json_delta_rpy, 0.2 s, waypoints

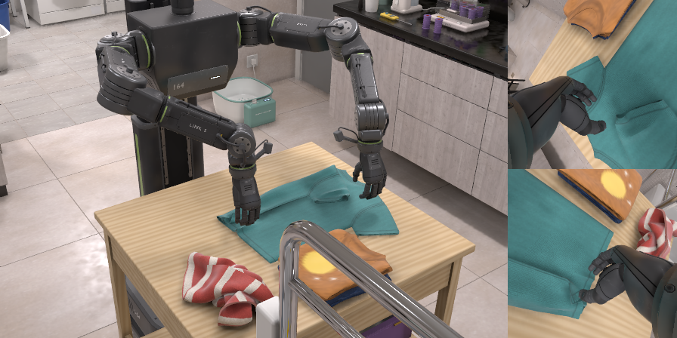R 522 -89 880, -49 8 -87, 86 -15 -50, 38, tips 12 14 104, 17 64 105, 3 65 106, -10 65 102, -23 66 92. L 598 213 886, -48 9 -87, -86 15 49, 38, tips 12 -14 104, 18 -64 105, 4 -64 105, -10 -65 102, -23 -67 92. Base. Camera 1663 -795 1776, -73 47 -50, 54 84 -1

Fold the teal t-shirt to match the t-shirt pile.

{"right": {"position": {"x": 7.1, "y": -0.3, "z": 5.8}, "rotation": {"roll": -0.9, "pitch": -4.4, "yaw": 0.0}, "grip": 0.48, "thumb": {"thumb_x": 0.1, "thumb_y": -0.1, "thumb_z": 0.0}, "index": {"index_x": 0.0, "index_y": 0.1, "index_z": 0.0}, "middle": {"middle_x": 0.0, "middle_y": 0.7, "middle_z": 0.0}, "ring": {"ring_x": 0.0, "ring_y": 0.6, "ring_z": 0.0}, "little": {"little_x": 0.1, "little_y": 0.2, "little_z": 0.0}}, "left": {"position": {"x": 5.1, "y": -1.2, "z": 5.7}, "rotation": {"roll": -1.4, "pitch": -3.8, "yaw": 0.0}, "thumb": {"thumb_x": 0.1, "thumb_y": 0.2, "thumb_z": 0.0}, "index": {"index_x": 0.0, "index_y": -0.1, "index_z": 0.0}, "ring": {"ring_x": 0.0, "ring_y": -0.6, "ring_z": 0.0}, "little": {"little_x": 0.0, "little_y": -0.2, "little_z": 0.0}}, "base": {"forward": 0.2, "left": 0.0, "turn_left": 0.0}}
